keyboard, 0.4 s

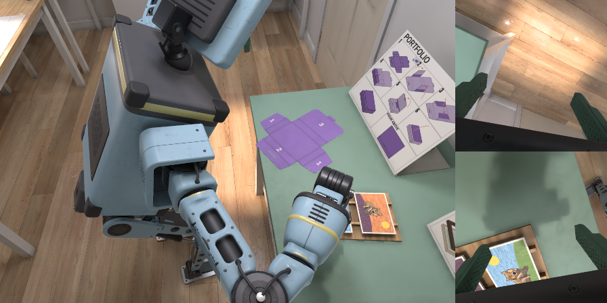R 196 833 392, -1 100 0, -99 -1 16, 110. L 13 733 1149, 0 100 0, -31 0 95, 110. Base. Camera 918, -5 78 62, 100 6 0

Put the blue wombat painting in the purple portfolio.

B 37 -2 4.4
